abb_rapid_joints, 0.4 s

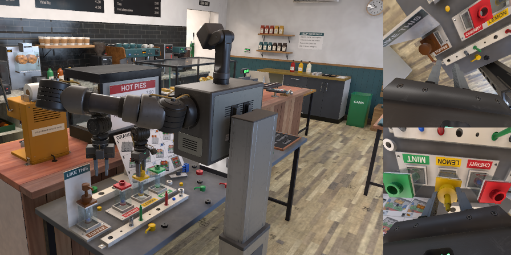R joints 81 -9 -105 74 -75 -5 152, 476 50 160, 0 0 -100, -36 93 1, 41. L joints 106 49 -119 130 -71 -3 -51, 403 322 273, 0 1 -100, -63 -78 -1, 28. Torso joints 912. Base. Camera -676 1013 856, 62 -73 -29, -75 -66 3
T_ROB_R: MoveAbsJ [80.6,-8.8,-104.5,74.1,-74.7,-5.2,152.1], vmax, fine, tool0;
T_ROB_R: g_MoveTo 41.5;
T_ROB_L: MoveAbsJ [106.2,49.2,-119.0,130.0,-70.9,-2.5,-51.0], vmax, fine, tool0;
T_ROB_L: g_MoveTo 28.5;
Set_torso [911.6];
Set_base [0.0,0.0,0.0];

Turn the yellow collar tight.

T_ROB_R: MoveAbsJ [79.8,-8.7,-103.2,73.7,-75.8,-6.1,166.2], vmax, fine, tool0;
T_ROB_R: g_MoveTo 56.5;
T_ROB_L: MoveAbsJ [106.3,49.2,-119.0,130.0,-70.9,-2.4,-51.0], vmax, fine, tool0;
